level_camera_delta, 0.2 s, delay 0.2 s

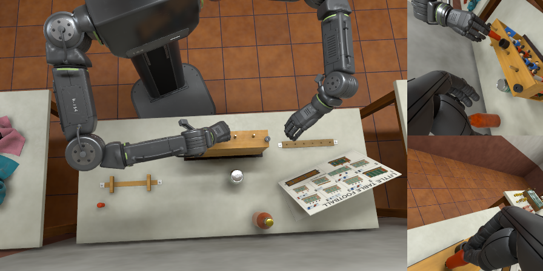R 44 1026 230, 0 100 1, 84 0 54, 0, tips 12 34 104, 18 42 105, 3 41 105, -11 42 102, -23 44 92. L 301 951 229, 13 94 -31, 93 0 38, 50, tips 13 -8 105, 18 -70 105, 3 -71 105, -11 -71 102, -23 -73 92. Base. Camera 1946, 0 98 21, 100 0 0

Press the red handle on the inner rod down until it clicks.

R499514500500500500500t502517493i499490496m501496498r500500500l500500500 L500500500500500500501t501500500i500500500m500500500r500500500l500500500 B500500500
